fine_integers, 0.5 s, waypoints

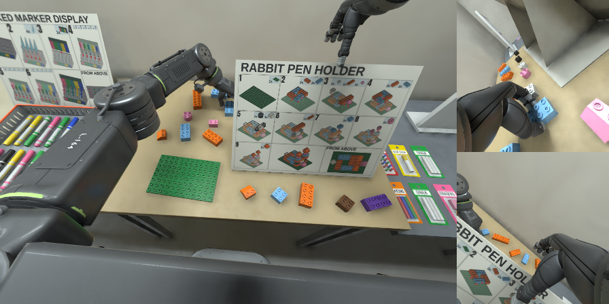R 537 -186 299, 0 0 -100, 100 0 0, 81, tips 13 -10 103, 18 89 104, 3 90 105, -11 90 102, -24 88 86. L 646 46 19, 0 0 -100, -6 100 0, 27, tips 13 -19 104, 20 -59 105, 5 -59 105, -8 -34 53, -18 -33 48. Base. Head 5 56. Camera 123 5 502, 55 5 -83, 8 -100 0
53697,-18584,29853,-22220,-22193,21,8060,1252,-1035,10329,1775,8898,10428,330,8962,10528,-1055,8989,10218,-2367,8784,8577,64580,4576,1918,-887,31371,-63,2736,1276,-1902,10432,1960,-5897,10518,542,-5900,10464,-833,-3366,5316,-1808,-3299,4823,0,0,0,842,9845

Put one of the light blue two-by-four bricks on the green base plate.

53810,-18645,29801,-22220,-22191,34,8060,1252,-1034,10329,1776,8898,10428,330,8961,10528,-1056,8989,10218,-2367,8783,8577,63301,4934,4345,-1090,31372,-33,1268,1383,-3686,9984,1909,-5196,10410,466,-5254,10320,-836,-3373,5306,-1724,-3403,4665,2,-3,-1,842,9845
